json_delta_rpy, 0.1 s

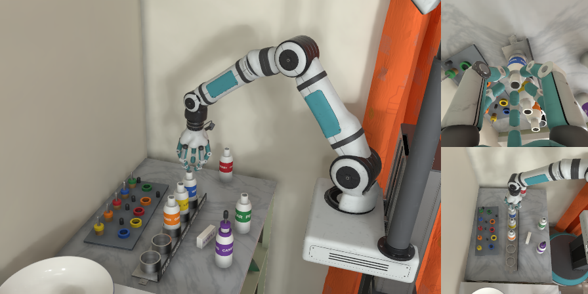R 609 -180 175, 6 -2 -100, -27 96 -4, 37, tips 0 -27 147, 27 -9 146, 16 21 147, -15 21 147, -25 -8 146. Base. Camera 138 1166 995, 23 -85 -46, -96 -28 4

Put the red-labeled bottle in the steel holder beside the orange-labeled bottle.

{"arm": {"position": {"x": -5.2, "y": -15.2, "z": 1.4}, "rotation": {"roll": 0.1, "pitch": 0.2, "yaw": -4.0}, "grip": 0.29}}
